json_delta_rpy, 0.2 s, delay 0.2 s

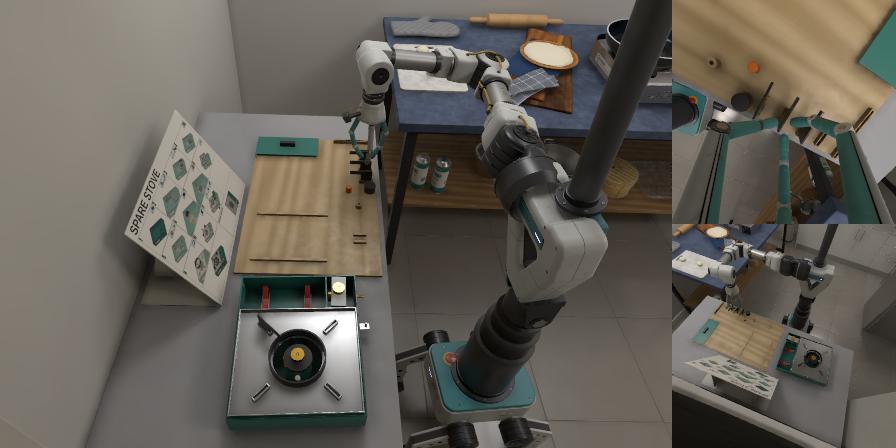R 339 -500 68, -1 0 -100, -10 -100 0, 21, tips 0 -17 200, 15 8 199, -15 8 199. Base. Camera 563 550 963, -9 -66 -75, -100 9 4

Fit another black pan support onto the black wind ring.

{"arm": {"position": {"x": -0.2, "y": 0.8, "z": -2.4}, "rotation": {"roll": 0.2, "pitch": -0.3, "yaw": 0.0}}}
